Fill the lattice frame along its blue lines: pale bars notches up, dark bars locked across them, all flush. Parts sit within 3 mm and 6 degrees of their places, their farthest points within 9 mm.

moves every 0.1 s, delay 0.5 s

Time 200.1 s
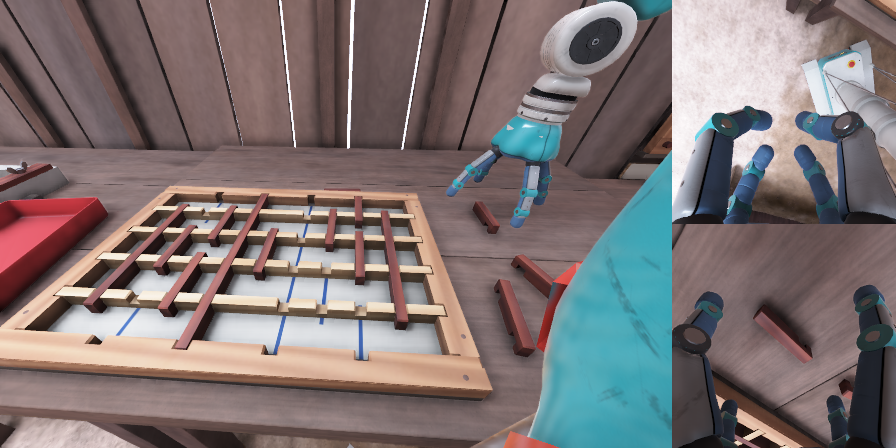C537 R569556341492600500495500400126t500430624i574500622m500571623r425500622e612444320 L392513235500600501538500592031t500522623i522500623m500478623r478500623e380454163 E457538

R500490500500517500500t500509499i489500499m500490499r510500499
R500493499499523501500t500506500i488500500m500489500r510500500
R500496499499528501500t500506500i488500500m500489500r511500500
R501498500499530501500t500506500i487500500m500488500r512500500
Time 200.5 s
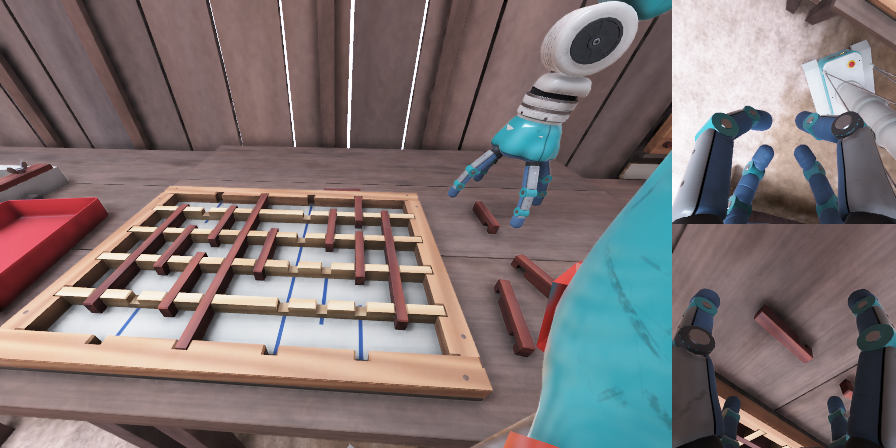C537 R569556341492600501493500400126t500430624i570500623m500570624r430500624e612444320 L392513235500600501538500592031t500522623i522500623m500478623r478500623e380454163 E457538

R501499500499531501500t500506500i488500500m500489500r511500500
R500499500499532500500t500507500i488500500m500488500r511500500
R500499500499532500500t500508500i488500500m500488500r512500500
R500499500498532501500t500509500i488500500m500488500r512500500
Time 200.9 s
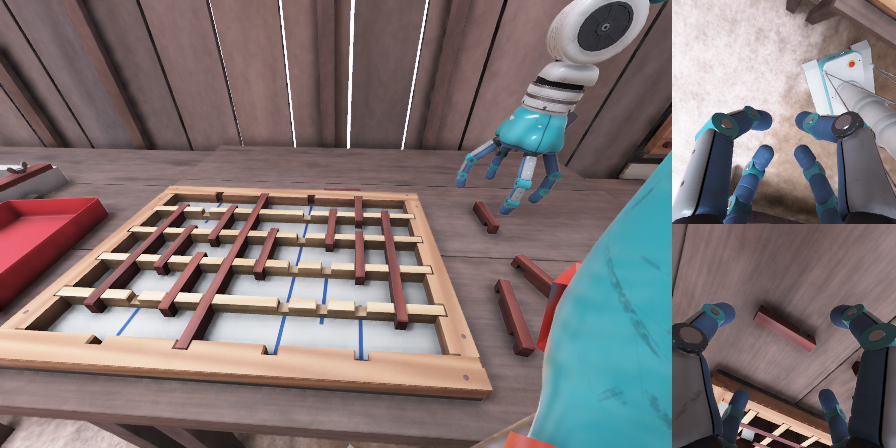C537 R569553341491600502467499406100t500442623i554500623m500555623r444500623e611440319 L392513235500600501538500592031t500522623i522500623m500478623r478500623e380454163 E457538

R500499500498532501500t500509500i488500500m500488500r512500500
R500498500498532500500t500510500i488500500m500488500r512500500
R500498500499531500500t500512500i495500500m500489500r512500500
R500499500499531500500t500513500i495500500m500494500r506500500
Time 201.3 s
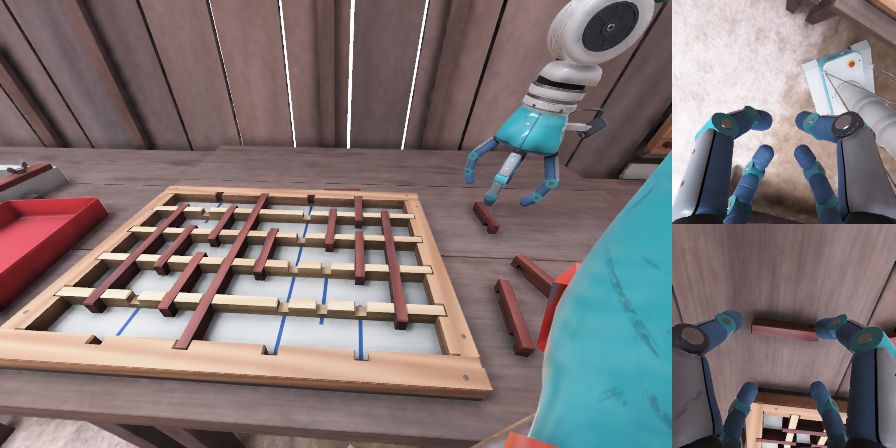C537 R569553341493600504424498435076t500451624i539500623m500540623r459500623e611440318 L392513235500600501538500592031t500522623i522500623m500478623r478500623e380454163 E457538

R500499500498532500500t500513500i496500500m500496500r505500500
R500499500498532500500t500503499i495500499m500495499r505500499
R500499500498532500500t500505498i490500497m500490497r511500497
R499500500498532500500t500502499i499500499m500498499r502500499
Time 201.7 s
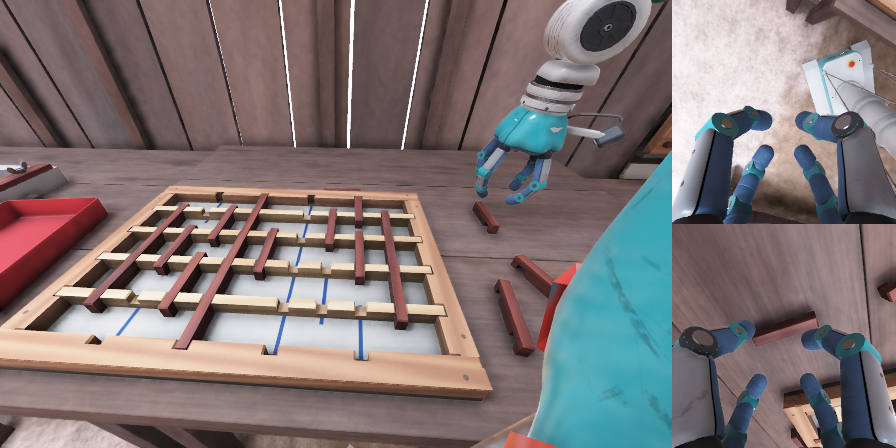C537 R569552341494600505404496471054t500461624i527500623m500528624r470500624e611440319 L392513235500600501538500592031t500522623i522500623m500478623r478500623e380454163 E457538

R500501500498531500500t500506499i496500499m500496498r505500498
R500503500498531500500t500501501i504500502m500505501r496500501
R500504500498528500500t500499500i499500500m500501500r499500500
R500504500498523500500t500500501i503500501m500504501r496500501
